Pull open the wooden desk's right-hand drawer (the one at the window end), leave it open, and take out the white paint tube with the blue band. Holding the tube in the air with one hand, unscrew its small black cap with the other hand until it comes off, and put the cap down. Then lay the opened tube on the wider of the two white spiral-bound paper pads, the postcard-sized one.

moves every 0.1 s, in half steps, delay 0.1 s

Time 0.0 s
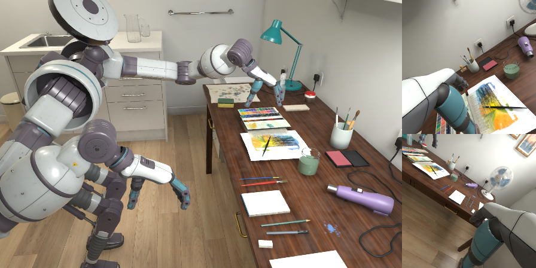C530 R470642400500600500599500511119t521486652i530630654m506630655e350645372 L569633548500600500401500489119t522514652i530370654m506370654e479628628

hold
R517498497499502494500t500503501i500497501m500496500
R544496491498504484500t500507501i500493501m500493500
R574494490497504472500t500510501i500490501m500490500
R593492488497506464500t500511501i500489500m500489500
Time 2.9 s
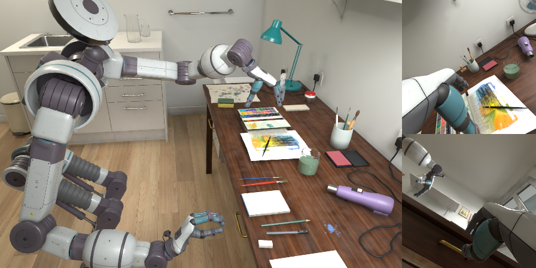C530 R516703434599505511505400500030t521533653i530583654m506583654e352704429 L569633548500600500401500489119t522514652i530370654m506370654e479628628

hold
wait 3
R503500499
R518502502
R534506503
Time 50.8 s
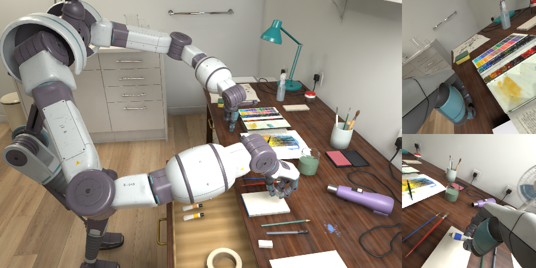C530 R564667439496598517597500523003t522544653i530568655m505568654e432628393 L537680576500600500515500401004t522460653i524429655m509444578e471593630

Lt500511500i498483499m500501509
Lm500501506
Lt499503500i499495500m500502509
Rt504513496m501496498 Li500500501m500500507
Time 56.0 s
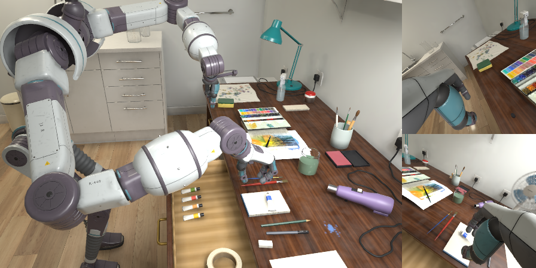C530 R539650442497599516597499522036t521530653i529586655m506586655e415618377 L513647580500600500514500401021t521471653i523413655m509446593e468550643

R469474506
R489492502
hold
hold
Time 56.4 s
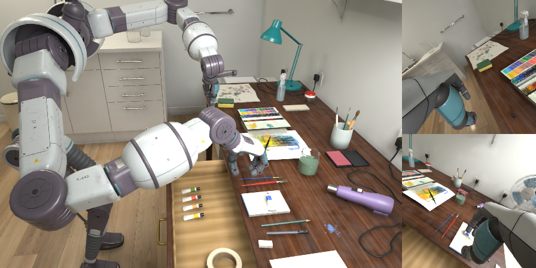C530 R536647442496599517597500523036t521530653i529586655m506586655e413616375 L513647579500600500514500401021t521471653i523413655m509446593e468550643

hold
hold
L500500500
R500500500
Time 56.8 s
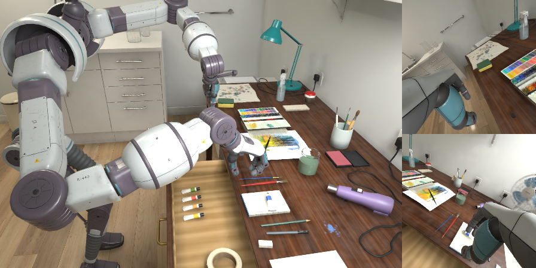C530 R536647443496599517597500523036t521530653i529586655m506586655e413616375 L513647580500600500514500401021t521471653i523413655m509446593e468550643

hold
hold
hold
hold
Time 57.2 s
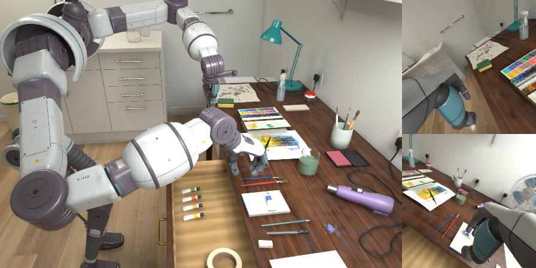C530 R536647443496599517597500523036t521530653i529586655m506586655e413616375 L513647579500600500514500401021t521471653i523413655m509446593e468550643

done
